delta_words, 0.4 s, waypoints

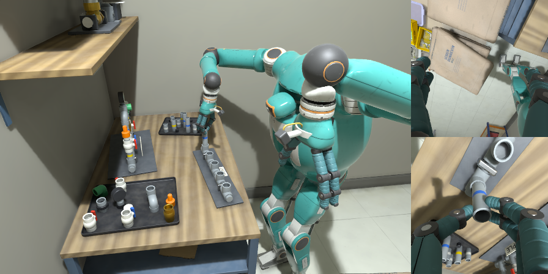R -16 602 1141, -15 99 4, -62 -6 -78, 14, tips 0 -15 144, 12 15 146, -12 16 146. L 196 367 471, 0 100 0, -37 0 93, 126, tips 0 75 145, 12 -74 147, -12 -74 147. Base. Camera 745, -1 49 87, 100 3 0

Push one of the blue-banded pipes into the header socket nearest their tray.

R right 1 down 15 away 2 tipaway 0 close 14t500526486i500477490m500475489 L right 0 B500500500
